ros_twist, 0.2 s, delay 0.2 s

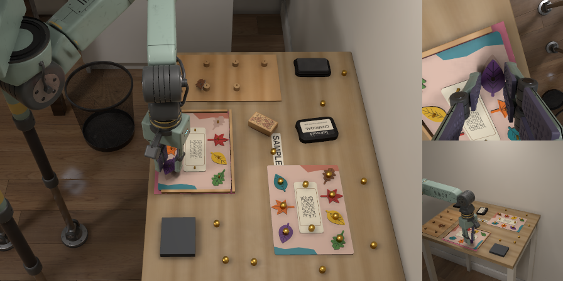R 517 -117 37, 0 0 -100, -94 34 0, 27. Base. Camera 602 -820 1016, 0 61 -79, 100 0 0

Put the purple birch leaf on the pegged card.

twist: {linear: {x: 0.000, y: 0.000, z: -0.008}, angular: {x: 0.00, y: 0.00, z: 0.02}}
gripper: {position: 0.023}
cmd_vel: {linear: {x: 0.000, y: 0.000}, angular: {z: 0.00}}
